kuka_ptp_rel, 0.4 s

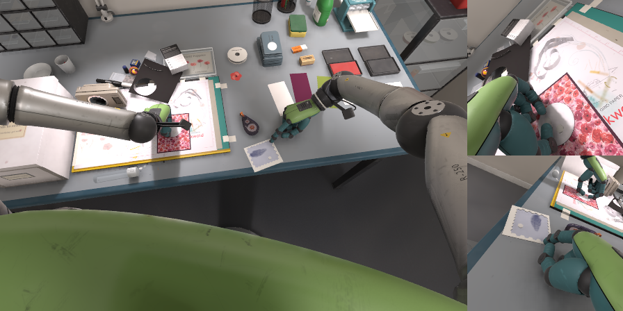R joints 67 7 -127 28 -16 77 73, 508 -80 -13, -34 6 -94, -31 93 17, 0, tips 32 78 94, 29 110 122, 6 40 64, -10 38 59, -22 37 55. L joints 65 60 -117 110 6 -57 112, 446 313 -1, 4 2 -100, -96 -28 -4, 5, tips 17 -32 107, 18 -61 108, 6 -44 74, -10 -40 66, -22 -39 59. Camera 107 14 681, 39 9 -92, 23 -97 0

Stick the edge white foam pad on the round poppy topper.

R: SET_index({index_x -0.8, index_y -2.0, index_z -0.9})
L: GRIP(5.3)
